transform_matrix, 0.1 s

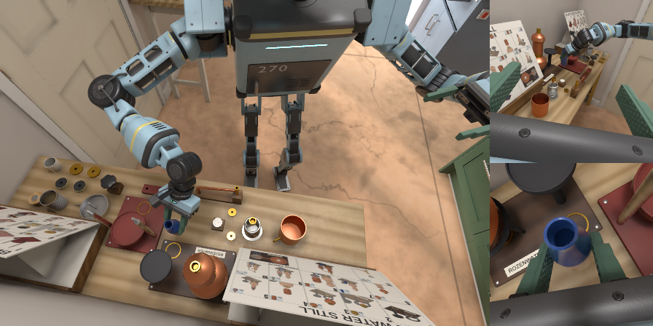R 544 -388 137, 49 -30 -82, -53 -85 0, 42. L 424 299 434, 16 -98 -11, -99 -16 -5, 110. Base. Camera 777 -186 900, -49 3 -87, 7 100 -1
right matrix: 0.693 -0.526 0.493 0.544 -0.431 -0.850 -0.301 -0.388 0.578 -0.004 -0.816 0.137; gripper: 0.042
left matrix: -0.029 -0.986 0.164 0.424 -0.113 -0.160 -0.981 0.299 0.993 -0.047 -0.107 0.434; gripper: 0.110
base: 0.000 0.000 0.000

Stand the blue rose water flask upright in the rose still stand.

right matrix: 0.673 -0.435 0.598 0.574 -0.325 -0.900 -0.290 -0.410 0.664 0.001 -0.748 0.109; gripper: 0.032
